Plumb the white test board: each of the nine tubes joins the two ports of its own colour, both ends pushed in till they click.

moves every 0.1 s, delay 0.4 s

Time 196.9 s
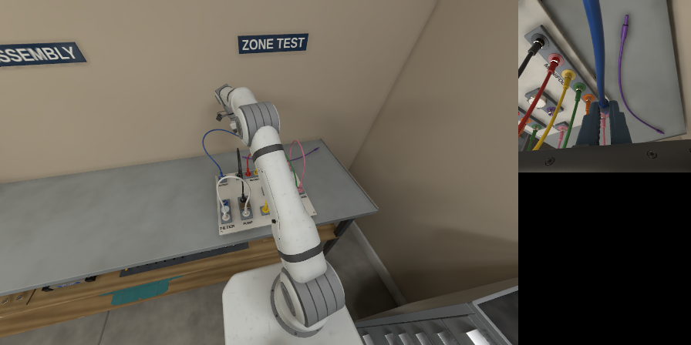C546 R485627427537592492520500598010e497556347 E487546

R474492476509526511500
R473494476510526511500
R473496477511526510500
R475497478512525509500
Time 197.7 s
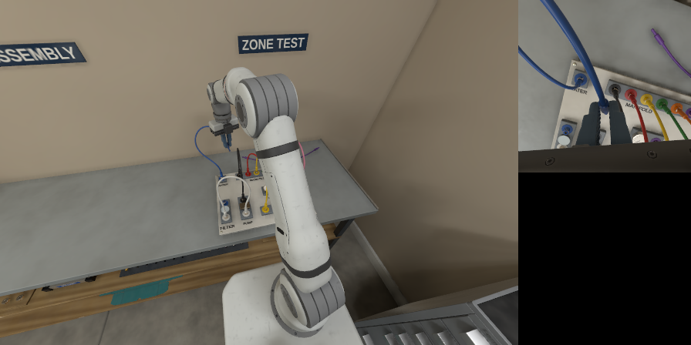C546 R462620405499600501584500554010e501535326 E487546

R481504478515526502500
R483505477515526501500
R485506477515526500500
R488508478514527499500
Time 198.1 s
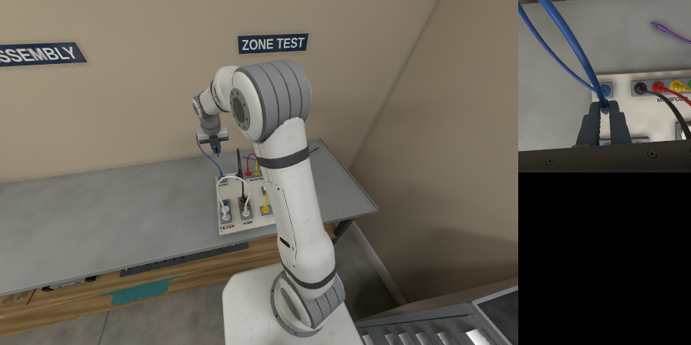C546 R452620396495597524598500520010e502527312 E487546

R492509478513527497500
R497510476512527496500
R502512475511528495500
R508514474509529495500
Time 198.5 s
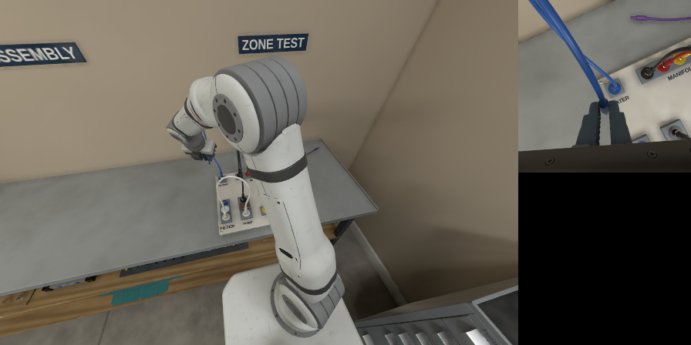C546 R445623386507589544599501483010e498524303 E487546

R514517473507529495500
R521521472505529495500
R526525471504528495500
R528529474503525496500
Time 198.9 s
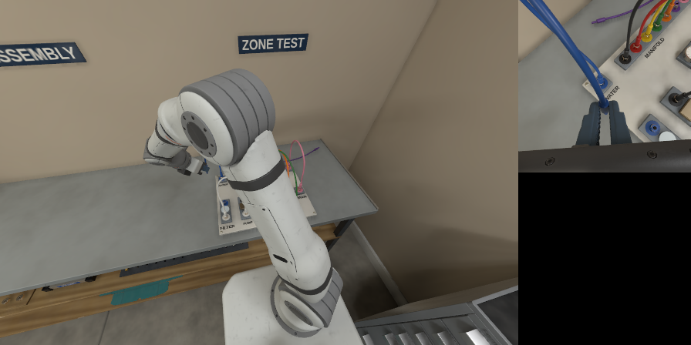C546 R444627377529581551587501450010e489527300 E487546

R527532479501520498500
R519530487500513499500
R510524494500506500500
R503514497500502500500
